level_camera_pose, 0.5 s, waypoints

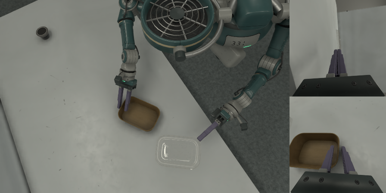R -178 996 363, -22 70 -68, -89 15 44, 25. L 144 969 213, -76 10 -64, -8 -99 -6, 0. Camera 1032, -7 92 38, 100 8 0
R456749341478570432411515544025 L536742303424510436492401494000

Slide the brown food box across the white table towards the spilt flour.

R456749341478570432411515544018
